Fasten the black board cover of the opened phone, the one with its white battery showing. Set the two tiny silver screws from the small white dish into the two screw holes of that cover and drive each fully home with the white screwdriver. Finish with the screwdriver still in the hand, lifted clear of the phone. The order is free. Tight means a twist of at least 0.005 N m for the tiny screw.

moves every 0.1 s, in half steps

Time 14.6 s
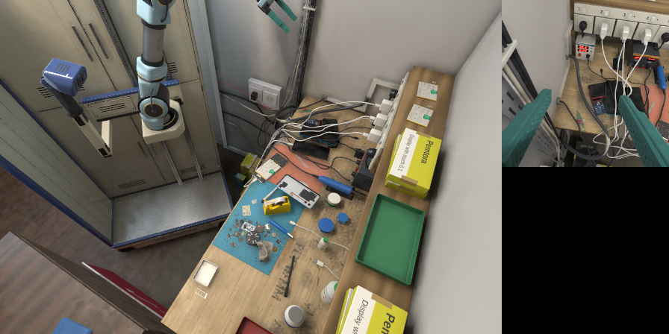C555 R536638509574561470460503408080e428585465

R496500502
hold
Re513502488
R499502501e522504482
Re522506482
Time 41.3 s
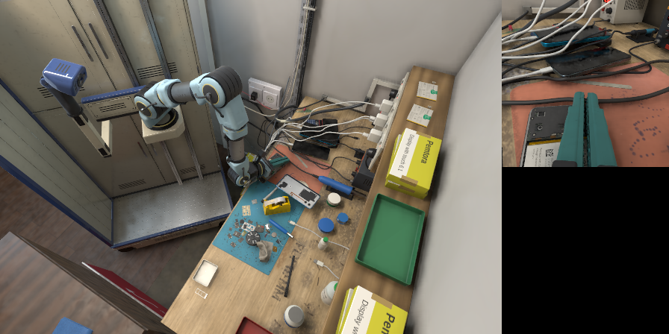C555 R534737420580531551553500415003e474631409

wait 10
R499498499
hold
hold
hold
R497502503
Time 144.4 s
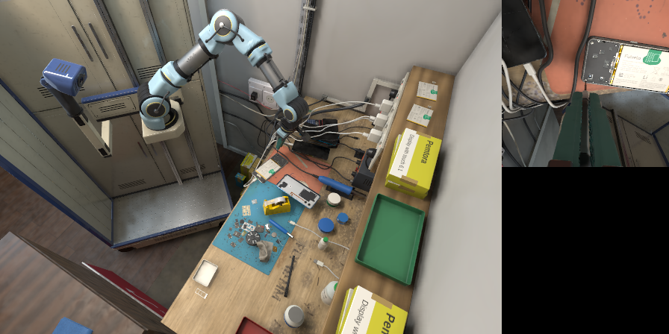C555 R524727429485597516427500432007e477620473

R494504500499570499500
R494504500500570500500
R494504500499570501500
R494504500499572501500
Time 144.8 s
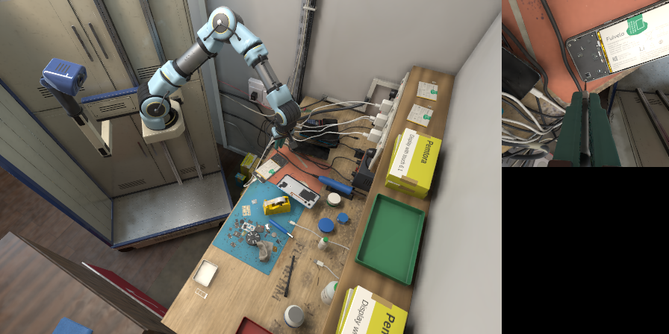C555 R523727429495597522402500478007e475618473

R494504500500570500500
R494504500500570500500
R496504502499570501500e483482501
R495504503499570501500e475470489
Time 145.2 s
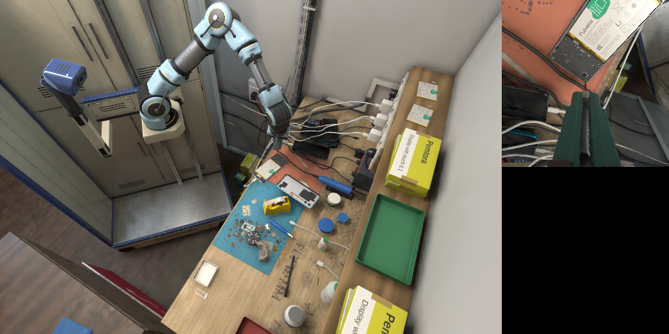C555 R522727429507597522405500530007e473616474

R495504503497570500500e475470491
R495504503500570500500e476472494
R495504503500570500500e477476493
R495504503500570500500e475476491
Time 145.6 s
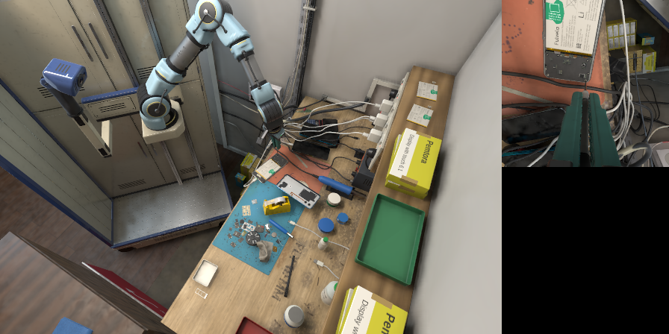C555 R522727429517597515432500574007e467609473

R496504504500566500500
R497500503500542500500e492496512
R499496501500508503500
R500494500501460501500
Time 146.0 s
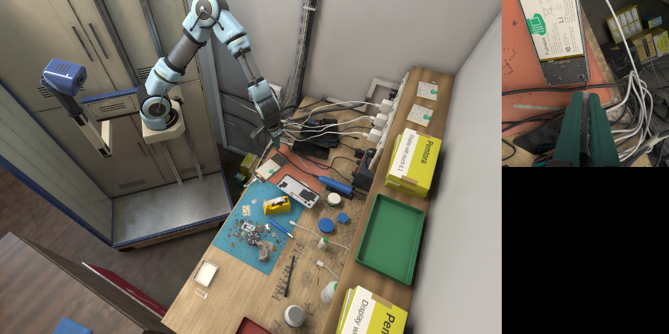C555 R522727430518598512447499585007e464607474

R500496500500418500500
R501498499500402500500
R503502500501398501500
R501502501501398501500
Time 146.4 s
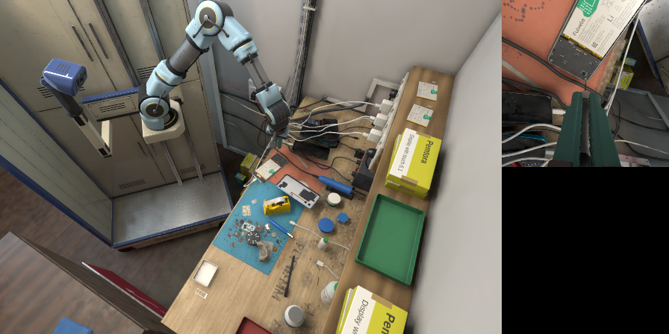C555 R523726429505598521403499525007e468608465

R500500500501398499500
R501500501501398499500
R503500503500398500500
R503500503500398500500
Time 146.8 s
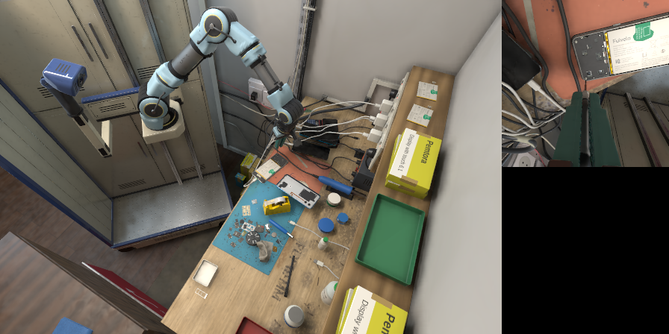C555 R523726429489598519414500449007e471611461

R501500501500400500500e515518510
R500500503500400500500e518528546
R500500506500398500500e518532567
R499500507500396500500
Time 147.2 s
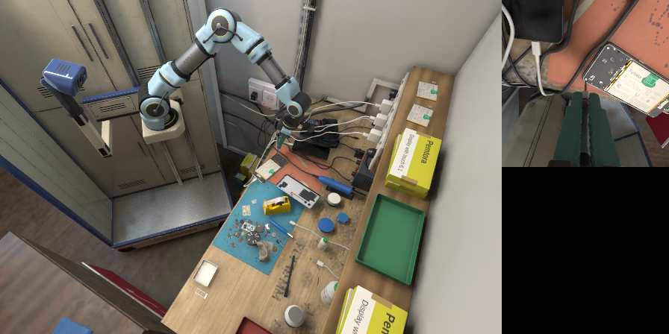C555 R524726430478597506474500403007e475616469

R498500506500398500500
R499500504500398500500e488496529
R499500504500404500500
R497500503499442501500
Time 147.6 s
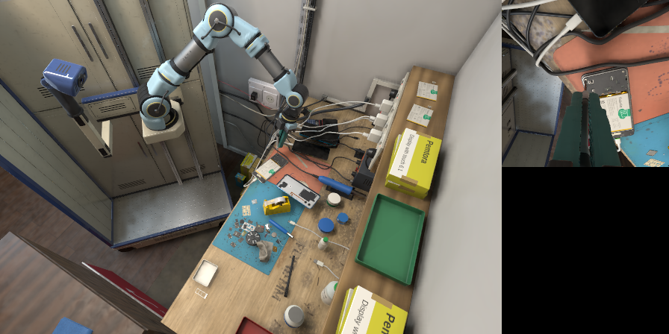C555 R524726431480598490544500410007e472615474

R497498500500480500500
R497502503
hold
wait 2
R497502500
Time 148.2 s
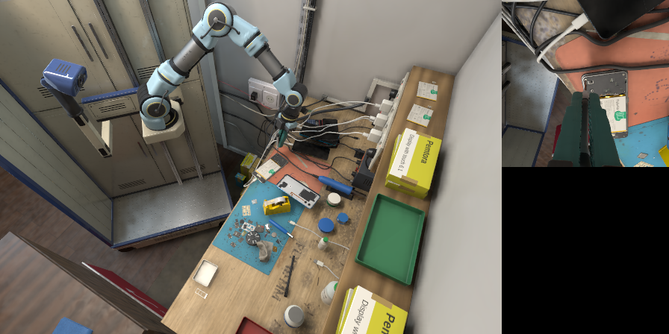C555 R524726431481598489548500412007e471614474

R497506500
R497508500
R497506500500506500500
R497504500500530500500
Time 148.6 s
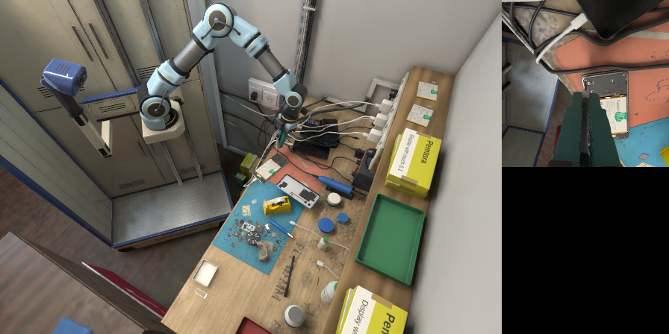C555 R524727431480597490546500411007e472615474

R497504497499554499500
R497506497499566499500
R497506497500570500500
R499504499500570500500
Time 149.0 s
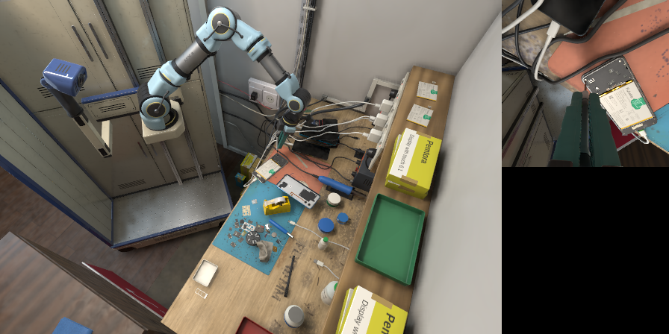C555 R524727430478597500502500400007e475618473

R497504500499568499500
R496504499499570499500
R496504499499570499500
R496504499497570500500
